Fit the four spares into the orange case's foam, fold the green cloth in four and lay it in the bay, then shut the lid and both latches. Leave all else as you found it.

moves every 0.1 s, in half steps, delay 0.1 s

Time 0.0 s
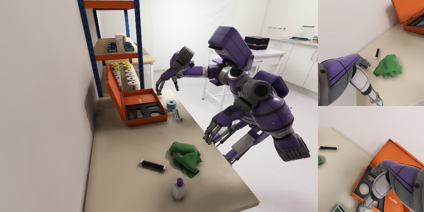C530 R513598463500600500404500471096t515488623i521606624m504606625r487607622e531592533 L561608377500600500596500529096t515512623i521394624m504394625r487393622e629616367

hold
R500496500 L500496500
R500490500e502490499 L500490500e506484499
R500478500e504480500 L500480500e512470498
R503468501e504472500 L502470499e514460497
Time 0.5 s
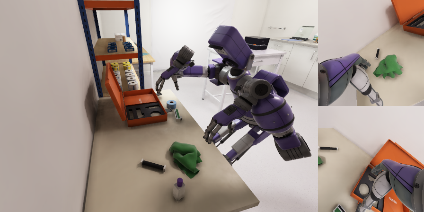C530 R513596463500600500404500471096t515488623i521606624m504606625r487607622e531591533 L561607377500600500596500529096t515512623i521394624m504394625r487393622e630615366

R503462501e506466499 L502460499e510454497
R500454500e507458496 L500452500e506448499
R500444500e507452496 L501444502e504442498
R500448500e506456495 L501448502e502448499
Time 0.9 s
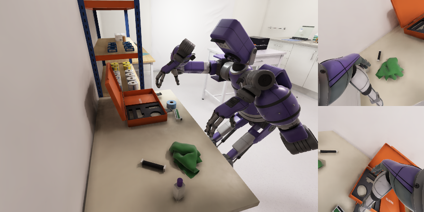C530 R513587464500600500404500471096t515488623i521606624m504606625r487607622e533584532 L561598377500600500596500529096t515512623i521394624m504394625r487393622e632605366

R500452500499500503500e507458496 L500452500499500503500e503452501
R500458500e506462499 L499458498e505456502
R500454500e506458499 L500456500e504454500
R500460500e505464497 L500460500e503458501
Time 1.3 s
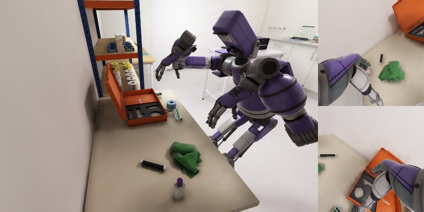C530 R513578464499600500404499471096t515488623i521606624m504606625r487607622e534575532 L561589377499600500596501529096t515512623i521394624m504394625r487393622e632595366

R500462500e505464497 L500462500e503460501
R500462500e505466497 L500462500e501462502
R500466500e505468497 L500464500e504464503
R500460500e508462498 L500460500e504458503
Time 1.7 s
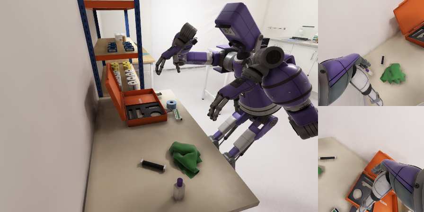C530 R513569464499600500404499471096t515488623i521606624m504606625r487607622e535567531 L561580377499600500596501529096t515512623i521394624m504394625r487393622e633586366

R500452500e508456498 L500454500e504452503
R502452499e510456497 L501452502e505450502
R502456499e510460497 L501456502e506454503
R500454500e511458499 L500454500e506452503
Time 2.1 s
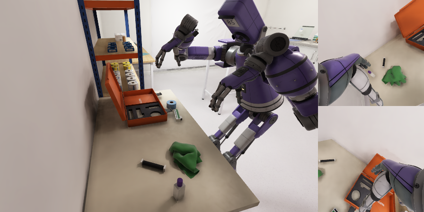C530 R513560464499600500404499471096t515488623i521606624m504606625r487607622e537558530 L561571378499600500596501529096t515512623i521394624m504394625r487393622e633577367

R501452502e512454501 L500452500e506450503
R501456502e512456501 L500454500e507452505
R500454500499500503500e514456502 L500456500499500503500e510454506
R500456500e516458501 L500458500e510454506
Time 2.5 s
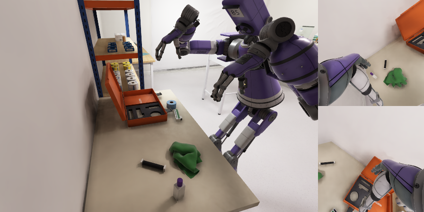C530 R513549464499600500404499471096t515488623i521606624m504606625r487607622e539549530 L561560378499600500596501529096t515512623i521394624m504394625r487393622e634566367

R502456499e518456500 L502458499e510452506
R502460499e520458499 L500460500e508454507
R500462500e522460500 L500460500e507454510
R500466500e527460500 L500462500e508454511
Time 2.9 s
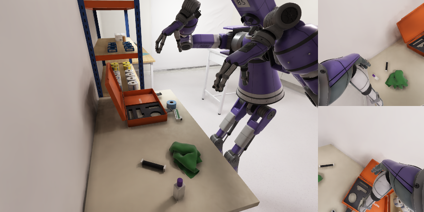C530 R514542464498600499404498471096t515488623i521606624m504606625r487607622e543540530 L561553377498600499596502529096t515512623i521394624m504394625r487393622e636557369

R498470501501500497500e530462500 L500470500501500497500e514456513
R497482499e529472499 L498482501e514464513
R496496500e521490496 L497494499e507480510
R495506498e508506494 L496504497499500498500
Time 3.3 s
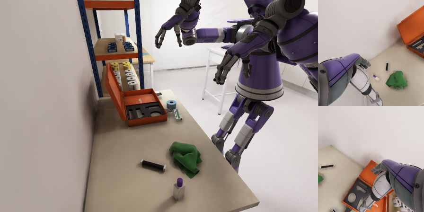C530 R513535464499600500404499471096t515488623i521606624m504606625r487607622e549533530 L561546378499600500596501529096t515512623i521394624m504394625r487393622e639548371

R497506499501500497500
R500498500500500500500
L501492502501500502500
hold
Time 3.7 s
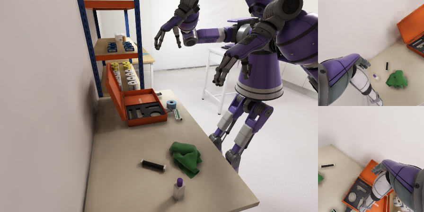C530 R513537463500600500404500471096t515488623i521606624m504606625r487607622e550534529 L560547377500600500596500529096t515512623i521394624m504394625r487393622e639548372

hold
B502503501
B506507501
L501498497 B510512502
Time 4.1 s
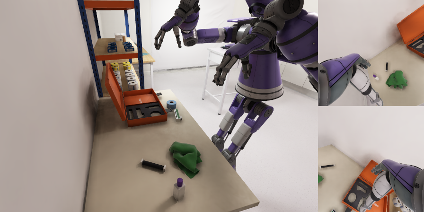C530 R513537463500600500404500471096t515488623i521606624m504606625r487607622e550534529 L560547377500600500596500529096t515512623i521394624m504394625r487393622e639548372

B514517503
B518522505
B522526505
R500498496 B524528506
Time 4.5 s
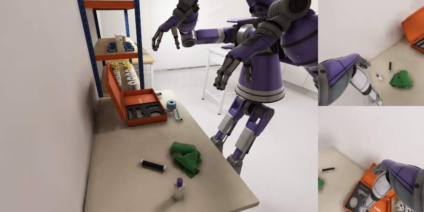C530 R509536452500600500405500470096t515488623i521606624m504606625r487607622e546534520 L558547367500600500595500530096t515512623i521394624m504394625r487393622e636548364

B526531506
B529535507
B531537507
B531538508
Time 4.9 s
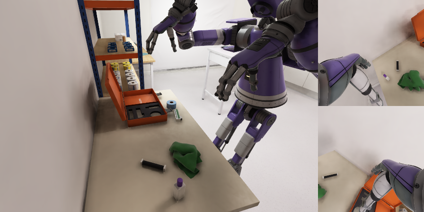C530 R503536434500600500405500468096t515488623i521606624m504606625r487607622e539533503 L554547349500600500595500532096t515512623i521394624m504394625r487393622e632548348

B532539508
B533540508
B532539508
B531538508
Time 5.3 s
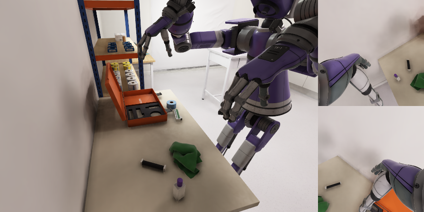C530 R496536410500600500406500466096t515488623i521606624m504606625r487607622e531533481 L549547327500600500594500534096t515512623i521394624m504394625r487393622e628548328

B531536507
B529534507
B526532506
B523529506
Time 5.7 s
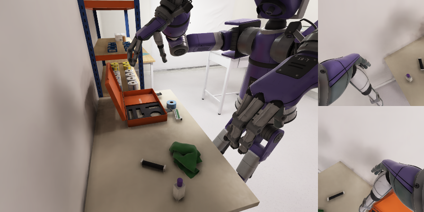C530 R491536389500600500407500464096t515488623i521606624m504606625r487607622e523533460 L545547307500600500593500536096t515512623i521394624m504394625r487393622e623548310

B520524505
B517520504
B514516503
B510511502
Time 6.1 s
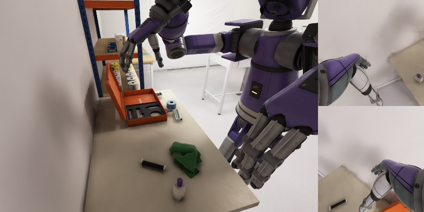C530 R487536375500600500407500462096t515488623i521606624m504606625r487607622e519533445 L542547294500600500593500537096t515512623i521394624m504394625r487393622e621548296

B506507501
hold
hold
hold
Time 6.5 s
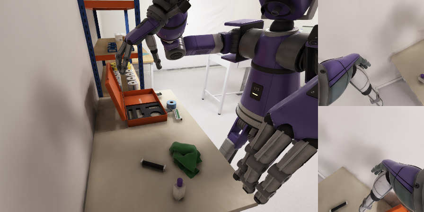C530 R486536372500600500407500462096t515488623i521606624m504606625r487607622e517533441 L542547290500600500593500538096t515512623i521394624m504394625r487393622e620548292

hold
hold
hold
hold
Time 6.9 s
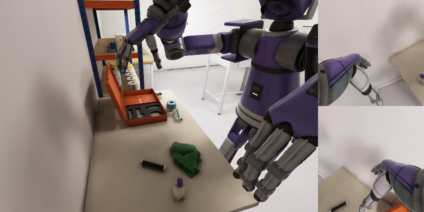C530 R486536372500600500407500462096t515488623i521606624m504606625r487607622e517533441 L542547291500600500593500538096t515512623i521394624m504394625r487393622e620548293

hold
R503522501498494501500t500504501i500496501m500496500r500496500e496510518
R504548500497488504500t500510501i500490501m500490500r500490500e494524537
R505576502496480505500t500510501i500488501m500488500r500488500e498550548
R507590501494474505500t500512500i500488500m500488500r500488500e503568553
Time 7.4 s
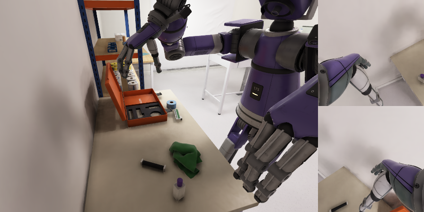C530 R487541372499600499409499459094t515493624i521600625m504602625r488602622e517536445 L542547291500600500593500538096t515512623i521394624m504394625r487393622e620548292

R507604501492472506500t500512500i500489500m500488500r500488500e509580556
R507608501492472506500t500512500i500489500m500488500r500488500e517582554
R508604503492472506500t500513500i500489500m500488500r500488500e523582549
R508610503494470505500t500501500i500500499m500499500r500495500
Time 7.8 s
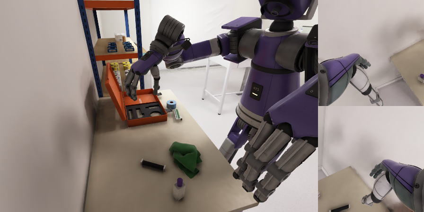C530 R488561372495600494419492442063t515508624i521585626m504586625r488586622e518551455 L542547291500600500593500538096t515512623i521394624m504394625r487393622e620548292

R508610503494470505500t500508500i500496500m500498500r500495500
R507604501492470506500t499500500m500497500r500498500
R509608500492472506500t500503500i500495500m500495500r500496500
R509608500492472506500t500503500i500496500m500495500
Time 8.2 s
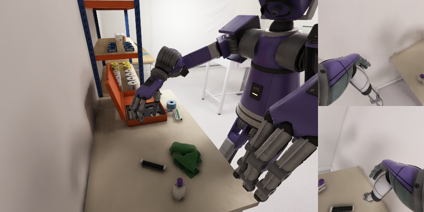C530 R490583372492599488434486427050t515515625i521579625m504580625r488578622e524565465 L542547291500600500593500538096t515512623i521394624m504394625r487393622e620548292

R507608501492472506500t501510499i500495500m500498500
R506606503492472506500t500501500i500499500m500498500
R508606503492472506500t500504500i500497500m500498500
R507608501492472506500t500497500i500501500m500499500
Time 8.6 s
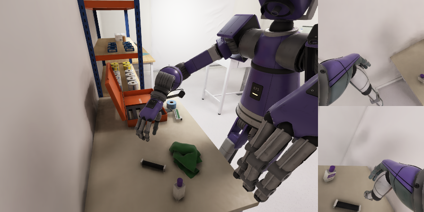C530 R491605372491598481450479416039t515521624i521574625m504576625r488576622e531574472 L542547291500600500593500538096t515512623i521394624m504394625r487393622e620548292

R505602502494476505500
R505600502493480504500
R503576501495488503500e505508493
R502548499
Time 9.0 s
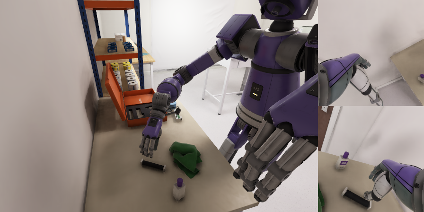C530 R493627372491596475467473409042t515518624i521575625m504575625r488576622e535579473 L542547291500600500593500538096t515512623i521394624m504394625r487393622e620548292

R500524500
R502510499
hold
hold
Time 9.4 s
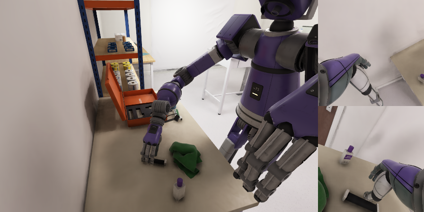C530 R493634372491596473469472409042t515518624i521575625m504575625r488576622e535580472 L542547291500600500593500538096t515512623i521394624m504394625r487393622e620548292

hold
R503518505502494499500
R503534510502490499500
R501542511500492500500
